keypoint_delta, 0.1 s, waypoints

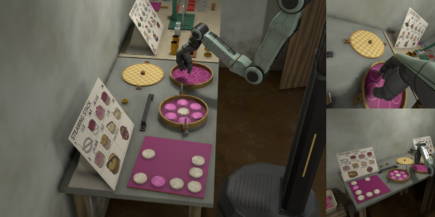R 116 1118 1855, 10 98 -15, -56 18 81, 39, tips 20 26 149, 27 84 150, 5 84 150, -16 85 146. Base. Camera 1214, 0 60 80, 100 0 0

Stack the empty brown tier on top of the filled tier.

R480517597502499500507500492t500502500i500499500m500499500r500500500 B500500499
